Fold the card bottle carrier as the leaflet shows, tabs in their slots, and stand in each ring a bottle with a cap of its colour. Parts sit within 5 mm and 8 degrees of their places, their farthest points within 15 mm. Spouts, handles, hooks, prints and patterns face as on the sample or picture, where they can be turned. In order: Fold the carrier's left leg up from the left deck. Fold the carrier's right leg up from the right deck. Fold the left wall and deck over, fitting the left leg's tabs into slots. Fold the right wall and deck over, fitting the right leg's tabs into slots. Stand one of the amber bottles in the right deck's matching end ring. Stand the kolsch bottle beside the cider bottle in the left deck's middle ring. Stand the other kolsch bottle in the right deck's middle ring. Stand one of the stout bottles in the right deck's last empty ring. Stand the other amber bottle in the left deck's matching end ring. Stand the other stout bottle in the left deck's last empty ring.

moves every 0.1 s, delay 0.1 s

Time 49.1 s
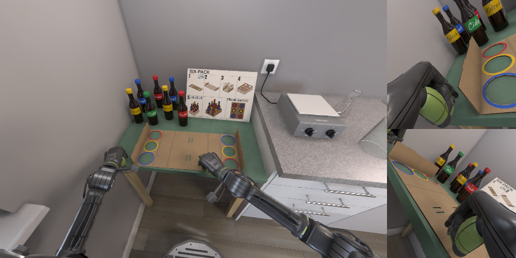C545 R509654343469584544451446568000t521544580i518548624m506543575r490540566l478539560e594621256 L419651353495589545524545414000t521456580i517452625m506457575r490460566l478461560e417630235 E506545

R501513499
R502511498i500499500
R503514497
R503515498i500499500
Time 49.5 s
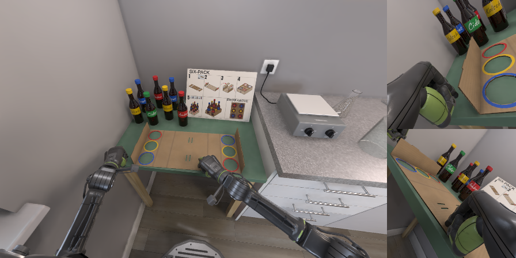C545 R509657343467583546451444567000t521544580i517550625m506543575r490540566l478539560e593622255 L419650353495589545524545414000t521456580i517452625m506457575r490460566l478461560e416630236 E506545

R502515499i500497499
hold
L500501502
Ri501494498
R502514501497501498500 L505503498
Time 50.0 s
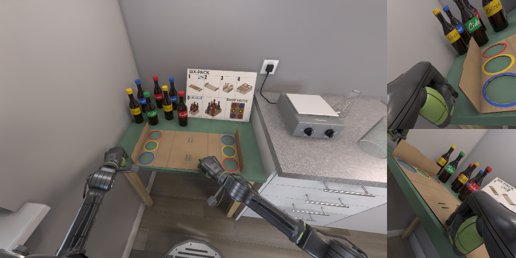C545 R509657343467582546451443566000t521544580i517552626m506543575r490540566l478539560e593622254 L419651354495589545524545414000t521456580i517452625m506457575r490460566l478461560e416630236 E506545

Ri501493498 L513507491
Ri501494498 L516511490
Ri501493498 L512512495
R502514500i501492497 L509511499
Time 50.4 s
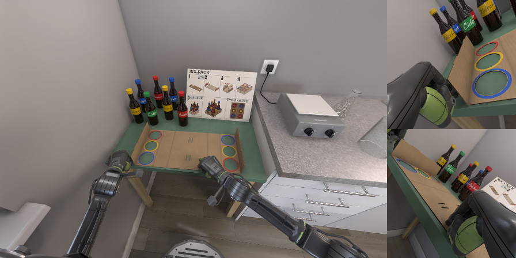C545 R509657343467582546452443567000t521544580i517551625m506543575r490540566l478539560e593622255 L424655350495589546524545414000t521456580i517452625m506457575r490460566l478461560e422631232 E506545

L508507501
Ri501491497 L508505501
Ri501492497 L507503501
Ri501491497 L506502501499500498500
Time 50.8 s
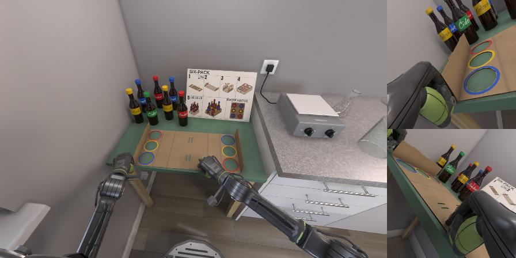C545 R509657343467582546452443567000t521544580i517551625m506543575r490540566l478539560e593622254 L427657349495589546524545414000t521456580i517452625m506457575r490460566l478461560e425632232 E506545

R500514500i502490497 L506501501499500494500
L505501502499500489500
R500515499i502491497 L503501502498501485500e482495502
L502500502498501482500i501504499
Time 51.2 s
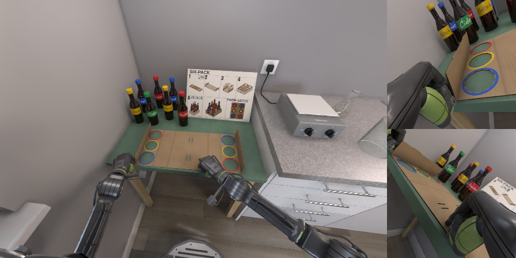C545 R509657343467582546452443567000t521544580i517549625m506543575r490540566l478539560e593622255 L428657349505589544529541414000t521456580i517449626m506457575r490460566l478461560e425632232 E506545

Ri501490496 L502501502498500481500i501506498
L502499502498500481500
Ri501492497 L503497502498501482500i501507498
Ri501492497 L503494502499501486500i501506498
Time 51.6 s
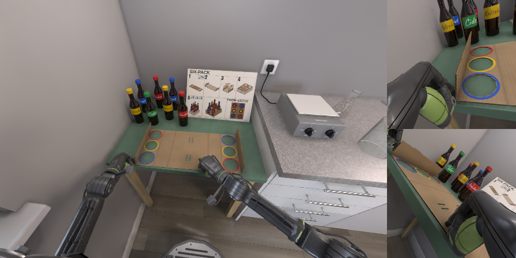C545 R509657343467583546452444567000t521544580i517547624m506543575r490540566l478539560e593622255 L428657349528586541539529413000t521456580i517449626m506457575r490460566l478461560e416629233 E506545

R500515497 L505491501500500492500i501507498
Ri501493498 L507488501500500496500i501507498
L509487500i501507497
L511485500i501509497
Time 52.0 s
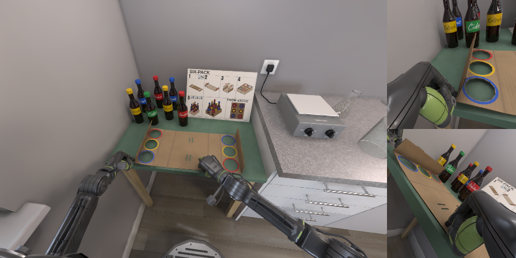C545 R509657343467583546451444567000t521544580i517548625m506543575r490540566l478539560e593622255 L429652349537583541542525413000t521456580i517449625m506457575r490460566l478461560e412627233 E506545

L514485500499501499500i501508497
Ri501491497 L517484500i502509497
R501516498 L520485500i501508497e503502504
L523487500
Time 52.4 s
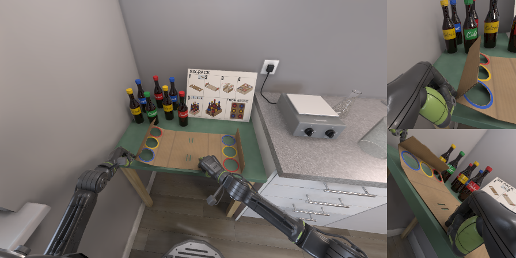C545 R509657343468583546451444567000t521544580i517548625m506543575r490540566l478539560e593623255 L432645349537583541542525413000t521456580i517450625m506457575r490460566l478461560e413628234 E506545

R501515498i501493497 L524489499i501509497
L525494498i501508497
R502515498i501492497 L526499498
L526504498
